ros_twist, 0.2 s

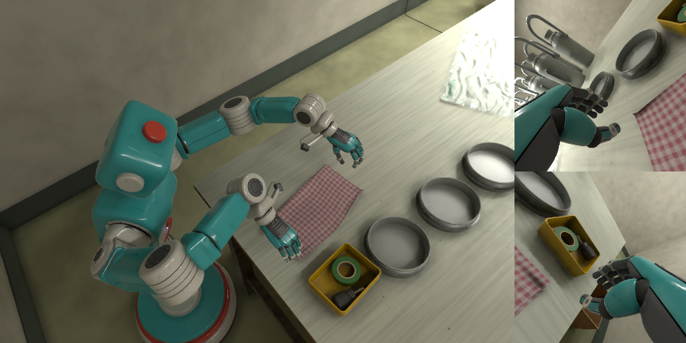R 433 -66 100, 11 -8 -99, 82 -56 14, 23, tips 10 15 82, 14 47 83, 3 47 83, -8 47 80, -18 48 72. L 553 171 102, 24 -10 -97, -89 37 -26, 22, tips 10 -15 82, 14 -47 83, 3 -47 82, -8 -47 80, -18 -49 72. Camera 482 -403 809, -16 59 -79, 98 16 -9

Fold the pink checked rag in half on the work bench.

right_twist: {linear: {x: -0.073, y: -0.086, z: 0.089}, angular: {x: 0.00, y: 0.00, z: 0.00}}
right_gripper: {position: 0.023}
right_thumb: {thumb_x: 0.000, thumb_y: 0.000, thumb_z: 0.000}
right_index: {index_x: 0.000, index_y: 0.000, index_z: 0.000}
right_middle: {middle_x: 0.000, middle_y: 0.000, middle_z: 0.000}
right_ring: {ring_x: 0.000, ring_y: 0.000, ring_z: 0.000}
right_little: {little_x: 0.000, little_y: 0.000, little_z: 0.000}
left_twist: {linear: {x: -0.092, y: 0.062, z: 0.090}, angular: {x: 0.00, y: 0.00, z: 0.00}}
left_gripper: {position: 0.022}
left_thumb: {thumb_x: 0.000, thumb_y: 0.000, thumb_z: 0.000}
left_index: {index_x: 0.000, index_y: 0.000, index_z: 0.000}
left_middle: {middle_x: 0.000, middle_y: 0.000, middle_z: 0.000}
left_ring: {ring_x: 0.000, ring_y: 0.000, ring_z: 0.000}
left_little: {little_x: 0.000, little_y: 0.000, little_z: 0.000}
